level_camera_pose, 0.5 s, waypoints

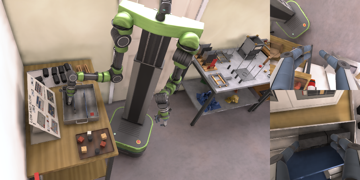R -318 1430 1067, -23 96 18, -22 -22 95, 85, tips 0 -52 145, 12 50 147, -12 51 146. L 397 1328 836, 0 100 0, 56 0 -83, 21, tips 0 20 146, 12 -18 146, -12 -19 147. Base. Camera 1484, 12 76 64, 99 -16 0
R420857517477596518478478595085t500500500i500500500m500500500 L599832459500600500556500417021t500500500i500500500m500500500 B500500500

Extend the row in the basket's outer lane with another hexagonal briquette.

R418840520477596518478478595093t500496500i500504499m500504500
